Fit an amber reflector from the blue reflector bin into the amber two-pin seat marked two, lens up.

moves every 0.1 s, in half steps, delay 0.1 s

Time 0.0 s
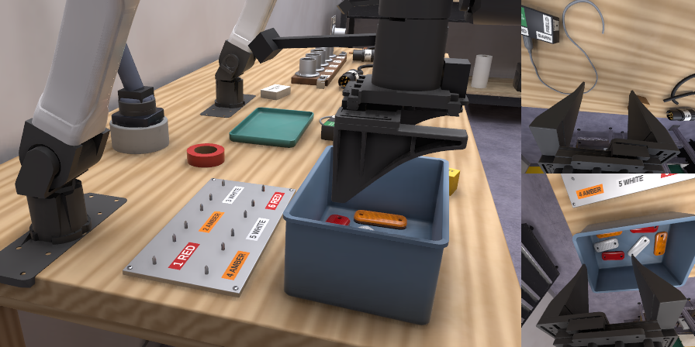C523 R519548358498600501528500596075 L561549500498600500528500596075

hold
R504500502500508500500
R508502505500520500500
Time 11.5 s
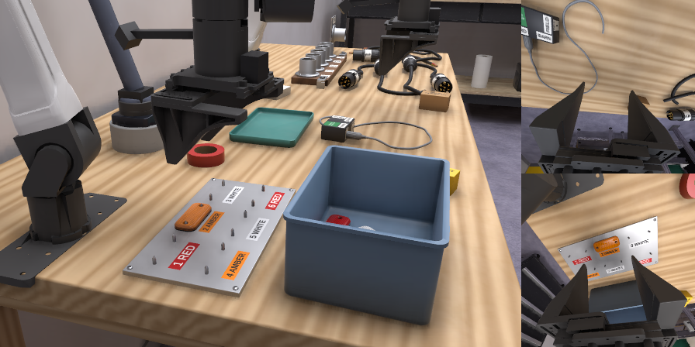C523 R477550387496600507539495592075 L561549500498600500528500596075

hold
hold
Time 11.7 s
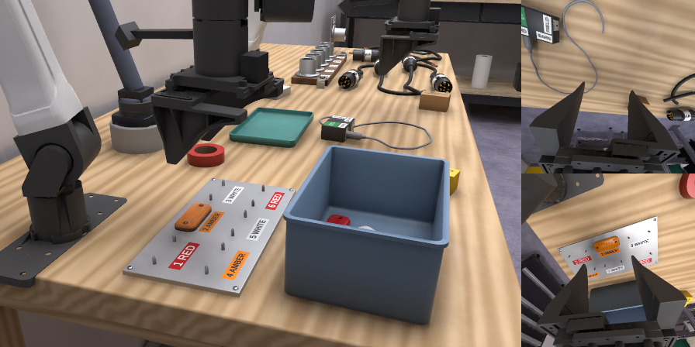C523 R477550387496600507539495592075 L561549500498600500528500596075

done
